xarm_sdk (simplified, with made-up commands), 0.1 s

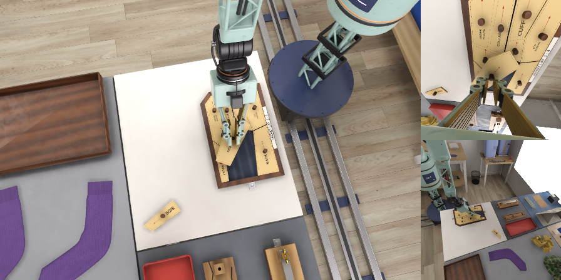R 755 87 82, 26 42 -87, -85 52 0, 13. Base. Camera 1005 242 1033, -19 -20 -96, -77 64 2
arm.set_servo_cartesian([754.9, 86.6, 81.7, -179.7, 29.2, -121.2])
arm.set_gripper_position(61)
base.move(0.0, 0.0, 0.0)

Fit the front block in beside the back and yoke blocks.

arm.set_servo_cartesian([749.5, 106.9, 82.3, -180.1, 29.9, -111.3])
arm.set_gripper_position(0)
base.move(0.1, 0.0, 0.0)
